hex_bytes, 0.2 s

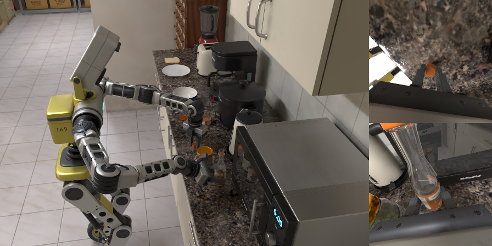R 149 961 1048, 86 48 20, 23 0 -97, 45. L 49 1005 1321, 0 100 0, 82 0 -58, 26. Camera 1042, 0 55 83, 100 0 0

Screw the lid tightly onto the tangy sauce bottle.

72D78463383C7F87DFAF98107DA7228237E77A6FFF
